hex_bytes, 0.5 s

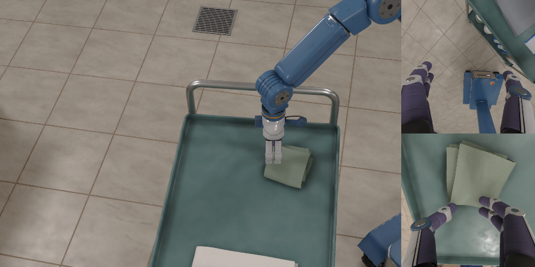R 89 1403 1103, -1 100 -1, -4 -1 -100, 40, tips 0 -29 145, 12 28 147, -12 28 147. L 348 1436 607, 0 100 0, -53 0 85, 126, tips 0 75 145, 12 -74 147, -12 -74 147. Camera 2261, -6 77 64, 100 7 0

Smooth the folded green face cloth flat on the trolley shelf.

8FD81F6B58008008008E68007A380180085980180085B801800800800800800800000800800800800800800800800800
